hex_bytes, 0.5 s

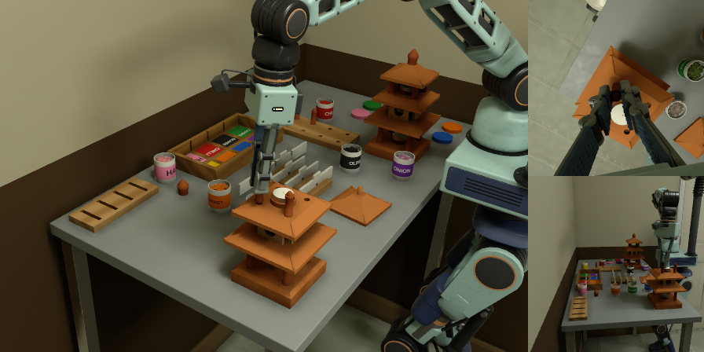R 11 528 890, -8 100 -2, -24 0 97, 14. Base. Camera 748, 2 51 86, 100 -4 0

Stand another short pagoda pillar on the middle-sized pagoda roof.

7F77FC863800800800ED9800800800
